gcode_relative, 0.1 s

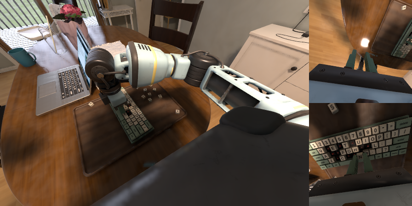R 502 -30 59, -1 0 -100, -99 -12 1, 17. L 405 263 259, -1 0 -100, 12 -99 0, 25. Base. Camera 212 -36 428, 53 -29 -79, -48 -88 0

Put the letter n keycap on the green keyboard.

T1 G91 G1 X0.0 Y0.2 Z-2.1 A0.0 B0.0 C0.0 S10.5
